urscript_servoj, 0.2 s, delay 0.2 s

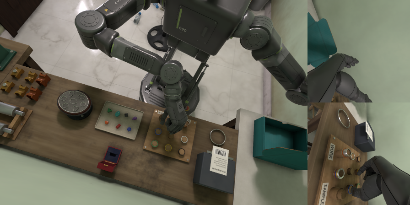R joints 99 13 -91 108 -133 65 -156, 491 102 57, 48 -14 -86, 32 95 3, 21, tips 15 22 125, 15 72 126, 6 44 74, -10 40 66, -22 39 59. L joints 18 65 62 143 73 -90 141, 358 384 378, 85 -51 10, -51 -77 38, 96, tips 15 12 123, 21 -106 124, 4 -106 125, -13 -107 122, -28 -104 102. Torso joints 188. Camera 686 82 685, -38 -11 -92, -48 87 9
servoj([1.7210, 0.2308, -1.5899, 1.8772, -2.3265, 1.1311, -2.7314]) # right
rq_move(199) # right
set_thumb([0.015, 0.022, 0.125]) # right
set_index([0.015, 0.072, 0.126]) # right
set_middle([0.006, 0.044, 0.074]) # right
set_ring([-0.010, 0.040, 0.066]) # right
set_little([-0.022, 0.039, 0.059]) # right
servoj([0.3122, 1.1311, 1.0785, 2.4897, 1.2746, -1.5727, 2.4655]) # left
rq_move(0) # left
set_thumb([0.015, 0.012, 0.123]) # left
set_index([0.021, -0.106, 0.124]) # left
set_middle([0.004, -0.106, 0.125]) # left
set_ring([-0.013, -0.107, 0.122]) # left
set_little([-0.028, -0.104, 0.102]) # left
set_torso([0.188])

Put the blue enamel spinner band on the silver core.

servoj([1.7133, 0.2919, -1.6740, 1.8473, -2.3564, 1.0116, -2.7430]) # right
set_middle([0.006, 0.044, 0.073]) # right
set_ring([-0.010, 0.040, 0.065]) # right
set_little([-0.021, 0.039, 0.059]) # right
servoj([0.3106, 1.1271, 1.0789, 2.4890, 1.2730, -1.5727, 2.4624]) # left
